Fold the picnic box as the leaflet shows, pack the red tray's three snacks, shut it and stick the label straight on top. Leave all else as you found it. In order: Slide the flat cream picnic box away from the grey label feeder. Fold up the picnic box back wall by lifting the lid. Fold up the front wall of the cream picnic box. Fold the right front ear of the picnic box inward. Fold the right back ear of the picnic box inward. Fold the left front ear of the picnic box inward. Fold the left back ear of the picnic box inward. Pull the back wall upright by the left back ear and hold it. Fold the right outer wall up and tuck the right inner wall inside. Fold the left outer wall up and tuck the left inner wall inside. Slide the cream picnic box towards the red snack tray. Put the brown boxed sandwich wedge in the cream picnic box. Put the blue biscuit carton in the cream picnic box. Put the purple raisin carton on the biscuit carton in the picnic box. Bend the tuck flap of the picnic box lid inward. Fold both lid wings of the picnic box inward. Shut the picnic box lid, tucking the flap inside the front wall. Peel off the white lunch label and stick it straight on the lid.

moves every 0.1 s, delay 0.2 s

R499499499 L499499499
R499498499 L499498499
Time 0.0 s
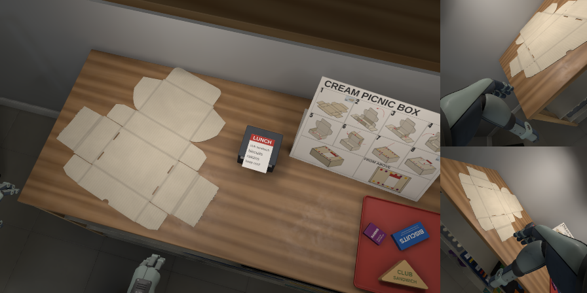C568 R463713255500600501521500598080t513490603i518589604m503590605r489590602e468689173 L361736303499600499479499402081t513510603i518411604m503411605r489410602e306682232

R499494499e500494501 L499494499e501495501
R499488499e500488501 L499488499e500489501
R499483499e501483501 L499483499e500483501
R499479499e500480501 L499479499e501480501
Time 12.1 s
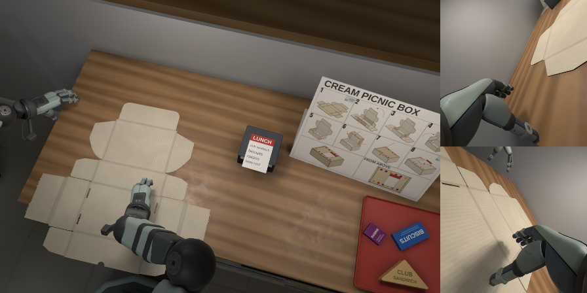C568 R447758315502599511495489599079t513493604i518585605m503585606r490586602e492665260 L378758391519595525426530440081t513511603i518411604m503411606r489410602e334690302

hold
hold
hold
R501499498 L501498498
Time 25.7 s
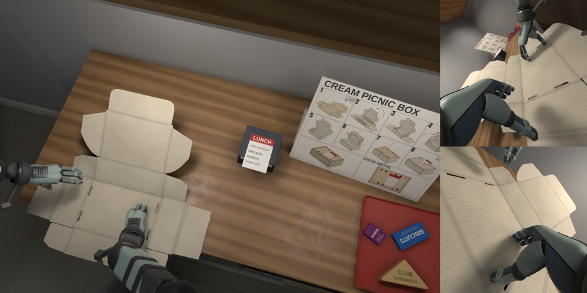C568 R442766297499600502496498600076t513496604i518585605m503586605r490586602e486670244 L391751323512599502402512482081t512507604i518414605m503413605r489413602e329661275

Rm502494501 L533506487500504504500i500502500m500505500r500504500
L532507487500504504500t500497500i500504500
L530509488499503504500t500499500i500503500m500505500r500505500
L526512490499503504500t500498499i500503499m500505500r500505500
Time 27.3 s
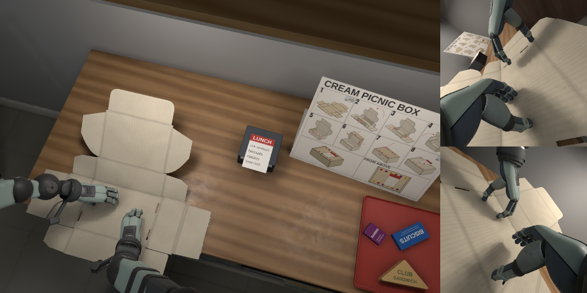C568 R440760292496598517491482598070t513499605i518582605m504581606r490583602e490668241 L415767313500600500400500491049t513492605i518430606m504430605r489424602e354667283

R493498480513489506500t500508501i500495501m500498500r500498500 Lt500500499i500497500
R493497481512489506500t500500499i500499500m500499500 Lt500501500m500498500
R494497482513490505500t500505500i500497500m500498500 Lt500502500i500496500
R493497481514489505500t500494499i500503499m500499500 Lt500502500m500498500
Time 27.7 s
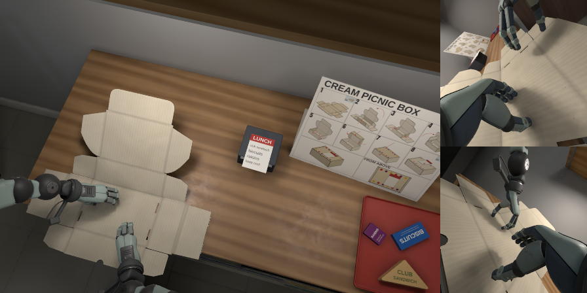C568 R437758283484592535477462589064t513502606i517579606m503580605r490581602e505677233 L415767313500600500400500492049t513491604i518431605m504428605r489424602e354667283

R493497478516487506500t500498500i500500499r500499500 Lt500503500
R492496475519485508500t500506500i500498500m500498500r500498500
R491497475520484508500t500498500i500499500m500499500r500499500 Li500495500
R490502476519485507500t500501499i500498500m500498500r500498500
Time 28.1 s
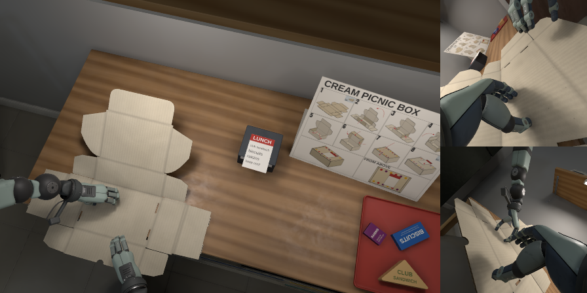C568 R434756274469581550467442574066t513500605i518579605m503579605r490579602e514696225 L415767313500600500400500492050t513492604i518431605m504426605r489424602e354667283

R492514481515488506500t500501500i500497500
R495523488511491504500t500498499i501500500r500499500
R497525497t499500500i500501500r500499500
R499520506i500501500
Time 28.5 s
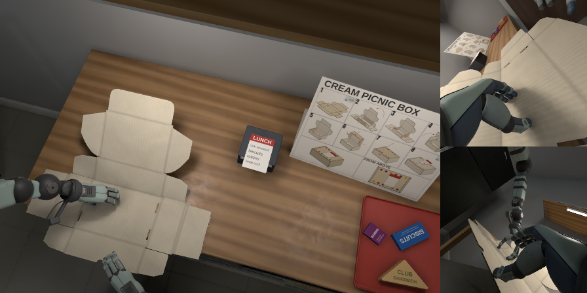C568 R430761265450562561461421548061t513503605i518575605m503577605r490577602e515713218 L415767313500600500400500492050t513492604i518431605m504426605r489424602e354667283

R502511513500500501500t500501500
R503503515
R502500510
R501500504
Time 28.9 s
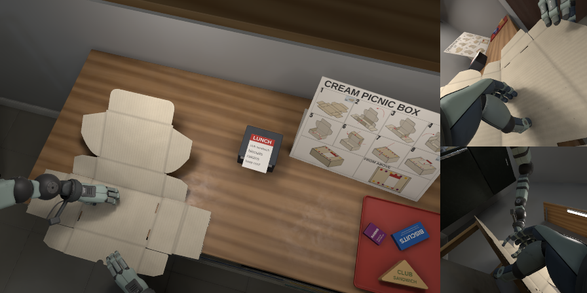C568 R430766268449560561461420546062t512502605i518577605m503577605r490577602e513717220 L415767313500600500400500492050t513492604i518431605m504426605r489424602e354667283

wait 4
R499500500
R499500501
hold
hold
R499487503498496498500
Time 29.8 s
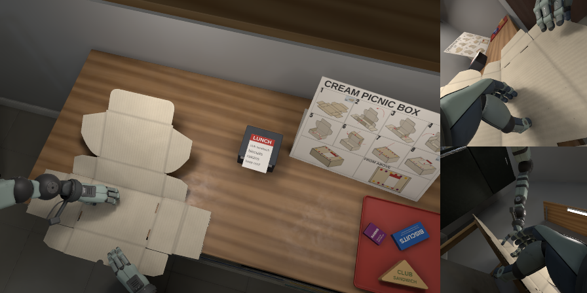C568 R431766270449561561461420546062t513502605i518577605m503577605r490577602e512716221 L415767313500600500400500492050t513492604i518431605m504426605r489424602e354667283

R498475506495493496500e510463502
R498476507495492495500
R498481507495492495500t498503500
R498483507495492494500
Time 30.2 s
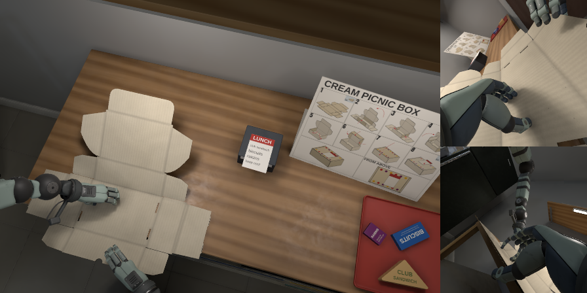C568 R430760271447565555455424547065t514499604i518577605m503577605r490577602e515709221 L415767313500600500400500492050t513492604i517431605m504426605r489424602e354667283

R498484508495492494500t497505501
R500481513496493495500t496506501
R502477520497494495500
R504478525498496497500t496507500
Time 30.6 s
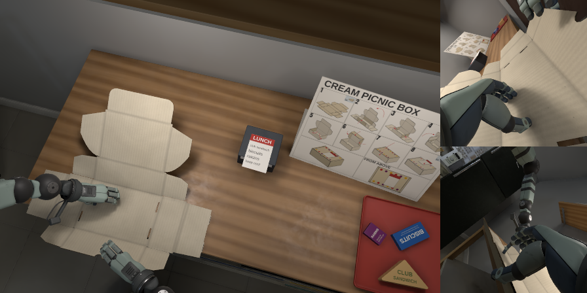C568 R430754274447573543444432547065t515499604i518577605m503577605r490577602e515694223 L416767313500600500400500491050t513491604i517431605m504426605r489424602e354667283

R506483529499498499500
R507491531t496506500
R507496531
R506502528
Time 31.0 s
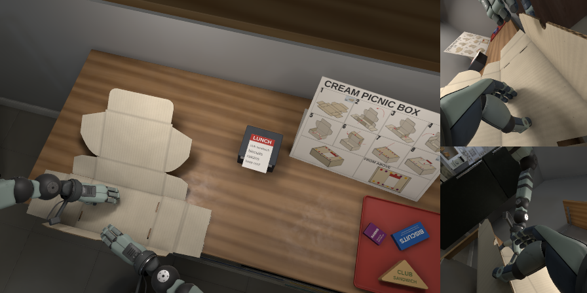C568 R433746286448576538439435546062t514502604i518577605m503577605r490577602e512682225 L415767313500600500400500491051t513491604i517430605m504426605r489424602e354667283

R506506525501500500500t495505500
R506509521503500503500
R506508514505500505500t494505500
R504502497502500500500t494503500
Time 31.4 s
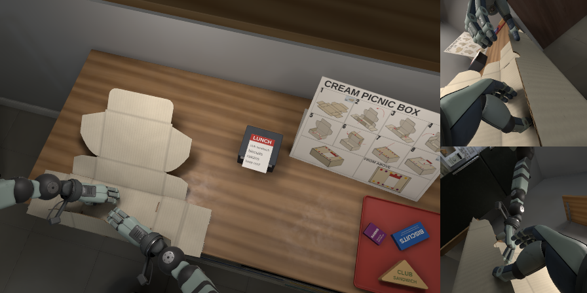C568 R435747295447575539440434545061t514503605i518577605m503577605r490577602e510683229 L415767313500600500400500491050t513491604i517430605m504426605r489424602e354667283

R504495482498500496500
R507497471497500496500t495499500
R513503468t497497500
R520510468t498496500
